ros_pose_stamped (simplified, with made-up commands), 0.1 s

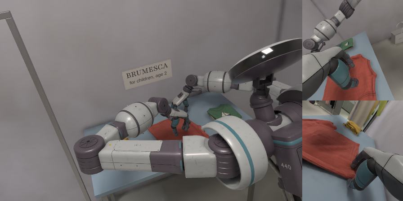R 844 -49 27, 0 1 -100, 11 99 1, 45, tips 21 25 153, 30 90 155, 6 91 154. L 566 106 140, -1 0 -100, -19 98 0, 44, tips 21 -26 153, 30 -90 154, 6 -91 155. Base. Camera -385 609 1030, 80 -30 -53, -42 -90 -13
right_pose: {position: {x: 0.8438, y: -0.0493, z: 0.0270}, orientation: {x: -0.055, y: -0.998, z: -0.007, w: 0.001}}
right_gripper: {position: 0.0448}
right_thumb: {thumb_x: 0.0215, thumb_y: 0.0253, thumb_z: 0.1530}
right_index: {index_x: 0.0300, index_y: 0.0903, index_z: 0.1549}
right_middle: {middle_x: 0.0061, middle_y: 0.0908, middle_z: 0.1540}
left_pose: {position: {x: 0.5663, y: 0.1062, z: 0.1399}, orientation: {x: 0.095, y: -0.995, z: -0.002, w: 0.003}}
left_gripper: {position: 0.0445}
left_thumb: {thumb_x: 0.0215, thumb_y: -0.0256, thumb_z: 0.1532}
left_index: {index_x: 0.0297, index_y: -0.0904, index_z: 0.1544}
left_middle: {middle_x: 0.0060, middle_y: -0.0906, middle_z: 0.1546}
base: {forward: 0.0000, left: 0.0000, turn_left: 0.000}

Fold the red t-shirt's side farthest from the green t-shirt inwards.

right_pose: {position: {x: 0.8436, y: -0.0529, z: 0.0270}, orientation: {x: -0.055, y: -0.998, z: -0.006, w: 0.001}}
right_gripper: {position: 0.0447}
right_thumb: {thumb_x: 0.0213, thumb_y: 0.0255, thumb_z: 0.1530}
right_index: {index_x: 0.0300, index_y: 0.0902, index_z: 0.1549}
right_middle: {middle_x: 0.0062, middle_y: 0.0909, middle_z: 0.1540}
left_pose: {position: {x: 0.5664, y: 0.1062, z: 0.1399}, orientation: {x: 0.095, y: -0.995, z: -0.002, w: 0.003}}
left_gripper: {position: 0.0442}
left_thumb: {thumb_x: 0.0214, thumb_y: -0.0259, thumb_z: 0.1532}
left_index: {index_x: 0.0300, index_y: -0.0907, index_z: 0.1541}
left_middle: {middle_x: 0.0058, middle_y: -0.0907, middle_z: 0.1538}
base: {forward: -0.0001, left: 0.0000, turn_left: 0.000}
